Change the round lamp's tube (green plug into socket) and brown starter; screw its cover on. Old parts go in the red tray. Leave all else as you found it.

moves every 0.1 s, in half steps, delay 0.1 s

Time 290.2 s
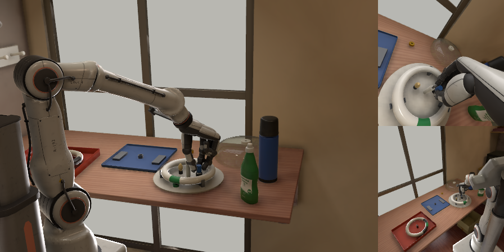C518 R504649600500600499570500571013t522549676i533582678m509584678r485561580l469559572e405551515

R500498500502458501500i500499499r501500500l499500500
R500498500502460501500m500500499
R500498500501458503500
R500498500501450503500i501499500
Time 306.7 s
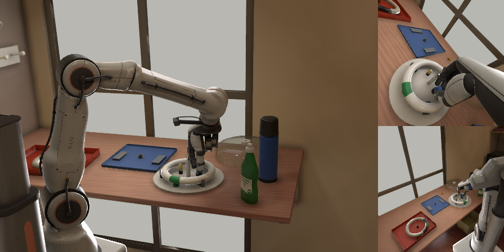C518 R505649599501600500481500598012t521549676i535582677m509583677r485561579l468560572e427553526

hold
Rt500499501i499501501m500498500r500497510l502496510
Rt500498501i499497501m500495500r500496514l502495512
Rm500495500
R500500500500502500500i499495500m500500499l501500504
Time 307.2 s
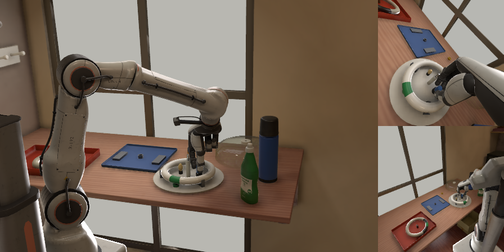C518 R505649600500600500481500598012t521548677i534581678m509581679r486557591l469555583e427553526

Ri500494500m500501499
R499500497500506500500t501505499i499498499m500497499
R499500497500524500500t501511497i499496498m500493498r500500497l500501497
R498500499500542500500t502516495i498494497m500491497r500500496l501500496
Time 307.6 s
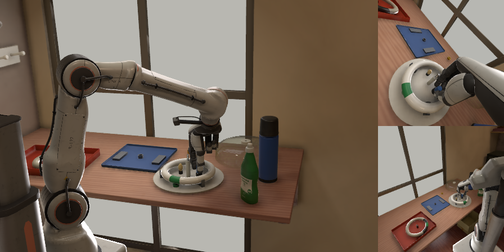C518 R505649600500600500486500599009t521549677i534578678m509581678r485557593l470556585e425553526

R496500498501554498500t502518494i498491496m499490496r500500496l501501496
R496500498501558498500t502519494i498490496m499490496r500500496l501501496
R496500498499558497500r500501496
R496500498498556499500r500501496l501501497
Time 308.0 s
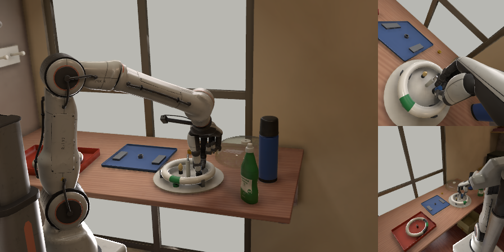C518 R505649600499600500526500597006t521551676i534578678m509579678r486557588l470557579e414551521

R496500498499552497500r500501496l500501497
R496502498499548497500
R496502498498544499500r500501496l500501497
R496502498498540499500
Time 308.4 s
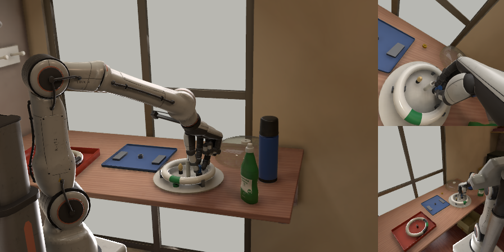C518 R504649600500600501560500580006t521551676i534578678m509580678r486558583l469558576e407551517

R496502498498538499500m499489495r500501497l500501497
R496502498498540499500
R496502498498540499500r499502498
R498502499498538499500
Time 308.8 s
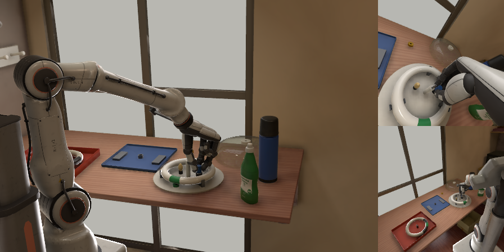C518 R504649600499600501581500559006t521551676i534578678m508579678r486559580l469559572e405551514

R499502497498530499500
R499502497498516499500
hold
hold
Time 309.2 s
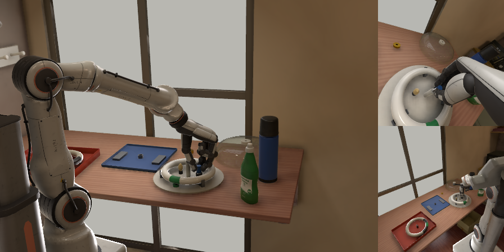C518 R504649600500600501590500544006t521551676i534578678m508579678r485560579l469559572e405551514

Rt501514495i498493497m500492496
R499500497t500505499i499497499m500497499
Rt500499500i500501500m500501500
R498500499500496500500t500499500i500501500
R496500498500482500500t500498500i500501500m500501500
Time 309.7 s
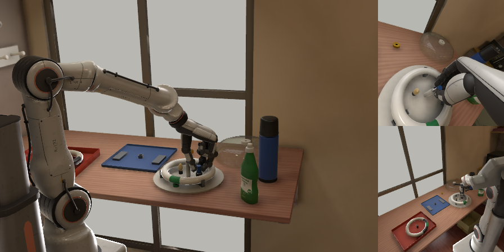C518 R504649600500600501589500545009t521550676i535580678m508581678r485560579l469559572e405551514

R499500497500468500500t500498500i500502500m500502500
R499500497500462500500t500497500i500502500m500502500
R498500499501462503500t500499500m500502500
R500500500502462501500t500501500m500502500
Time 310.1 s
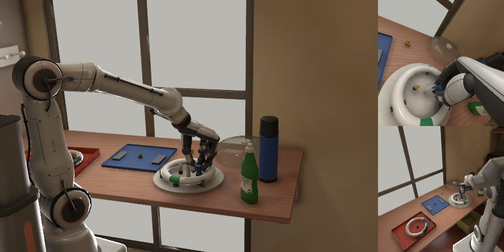C518 R504649600500600500575500566014t521547676i535583678m508583678r485560579l469559572e405551515

R500500500502462501500i499500499
R500498500502460501500r501500500l499500500
R500498500502460501500
R500498500502456501500
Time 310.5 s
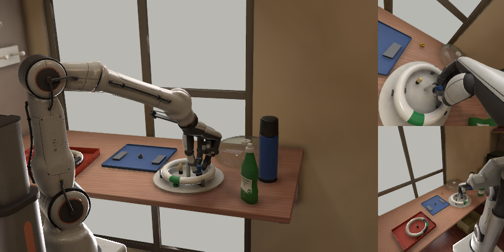C518 R504649600500600500552500585014t521548676i534583677m508584678r486560579l468559572e408551517

R501498498502448501500m500499500
R503498499502442501500r499500500l501500500
R503498499501436503500
R503500499499428502500
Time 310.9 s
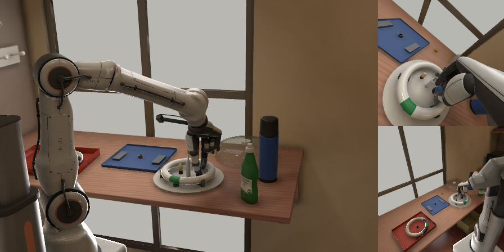C518 R504649600501600500512499599013t521548676i534583677m508583678r486560579l468559572e417552522

R503500499499434502500
R501500498501462503500
hold
hold
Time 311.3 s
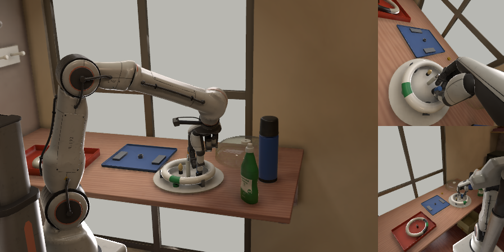C518 R505649600501600501481499598014t522548677i534583677m508583678r486560579l468559572e426553526

hold
Rt500501499
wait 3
R499500497t500499501i500501501m501498500r500497510l502497509
Rt500502501i500497501m501495500r500497515l502496513
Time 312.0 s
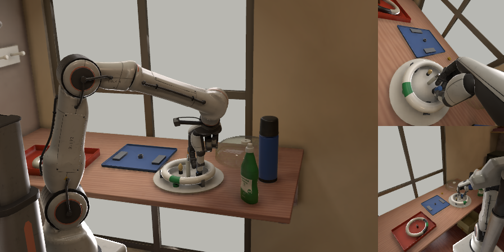C518 R505649599500600501481499598013t522548676i534583678m508583678r486559582l468558574e427553526

Rt500503501r500498512
R500500500498502499500t500505500i500494500m500500499
Rt500501500i500494500m500501499
R498500499500506500500t500504499i499498499m500496499
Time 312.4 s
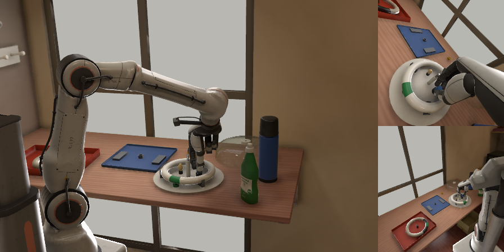C518 R505649599500600500482500598010t522550677i534579679m509583678r486557594l470555585e427553526

R498500499500524500500t500510497i498496498m499492498r500501497l501501497
R498500499500542500500t501516495i498495497m499490497r500500496l501501496
R498500499500554500500t501516495i499493497r500500496
R498500499501558498500t502518494i499492497m500491496r500500496l501501496
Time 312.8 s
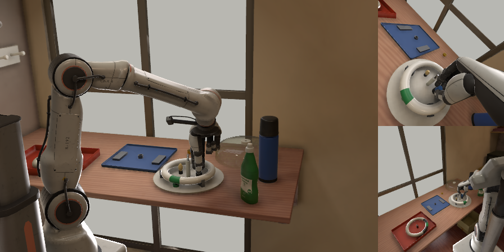C518 R505649600499600500510500600007t522551677i534579678m509580678r486557590l470556581e419552523

R496500498499558497500t502519494i498491497m500490496r500500496
R496500498499556497500t502520493m499490495r500501496l501501497
R496500498499552497500m499489495r500501496l500501497
R496502498498548499500r500501496l500500497
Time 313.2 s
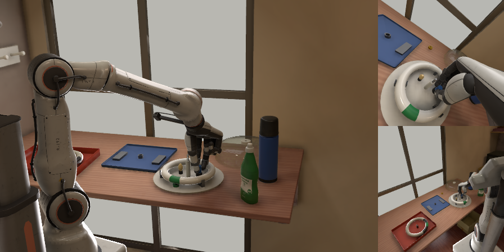C518 R504649600499600500550500587006t522552676i534579678m508580678r486558585l470558577e409551518

R498502499498544499500r500501496l500501497
R498502499498540499500
R498502499499538497500i498490496r499501497l500501497
R499502497499538497500
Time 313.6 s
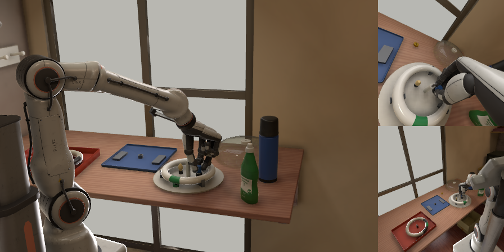C518 R504649600499600501574500567006t522552676i534579678m509580678r486559581l469559574e405551515

R499502497498538499500t501519493r499502498
R499502497498538499500
R499502497498532499500
hold
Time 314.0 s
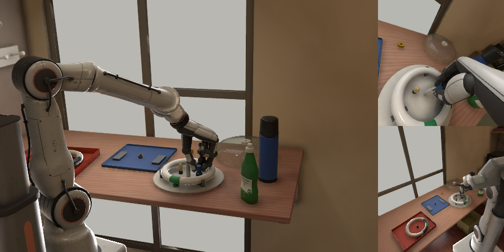C518 R504649600500600501589499545006t522552676i534579678m509580678r485560579l469559572e404551514

hold
hold
R501498498500500500500
hold
Rt500519494
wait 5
R499500497t500514496i498493498m500492497
R499500497497500501500t500505499i499498499m500497499r501500500l499500500
